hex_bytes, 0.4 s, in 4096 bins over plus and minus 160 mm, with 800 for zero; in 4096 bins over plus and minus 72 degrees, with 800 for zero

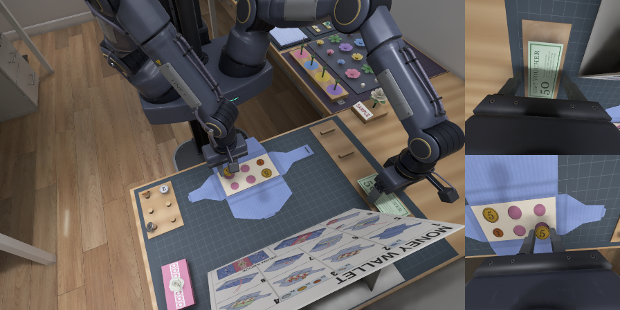R -56 660 400, 0 100 0, -93 0 -37, 30. L 365 655 310, 0 100 0, -93 0 -36, 85. Base. Camera 694, -5 82 56, 100 7 0

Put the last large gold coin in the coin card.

7FB7EE86B800800800C2C8008008008008008003B0800800800
